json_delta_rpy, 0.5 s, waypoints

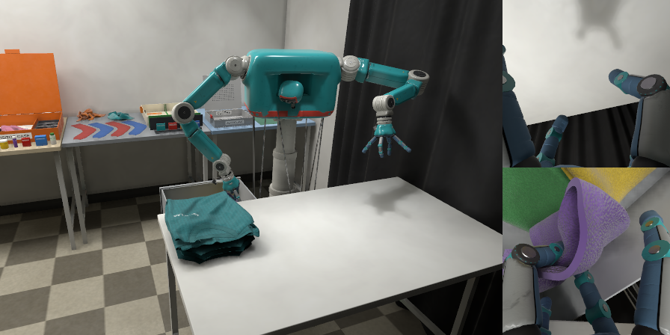R 152 -271 762, -7 34 -94, -21 91 35, 7, tips 0 -34 123, 76 0 122, 0 -14 118, -75 0 122. L 393 340 1074, 30 6 -95, -64 75 -15, 69, tips 0 41 123, 96 0 108, 0 -41 123, -97 0 108. Base. Camera 1773 -472 1615, -91 15 -39, 15 99 3

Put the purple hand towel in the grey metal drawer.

{"right": {"position": {"x": 7.9, "y": -37.9, "z": -42.5}, "rotation": {"roll": 1.0, "pitch": 0.4, "yaw": 0.0}, "grip": 0.00, "thumb": {"thumb_x": 0.0, "thumb_y": 26.9, "thumb_z": -11.3}, "index": {"index_x": -0.1, "index_y": 0.0, "index_z": 0.1}, "middle": {"middle_x": 0.0, "middle_y": -21.9, "middle_z": -21.9}, "ring": {"ring_x": -0.8, "ring_y": 0.0, "ring_z": 0.4}}, "left": {"position": {"x": 0.1, "y": 0.1, "z": -0.1}, "grip": 0.54, "thumb": {"thumb_x": 0.0, "thumb_y": 0.2, "thumb_z": 0.0}, "index": {"index_x": 0.1, "index_y": 0.0, "index_z": -0.1}, "middle": {"middle_x": 0.0, "middle_y": -0.3, "middle_z": 0.0}, "ring": {"ring_x": 0.6, "ring_y": 0.0, "ring_z": 0.2}}, "base": {"forward": -0.1, "left": 0.0, "turn_left": 0.0}}
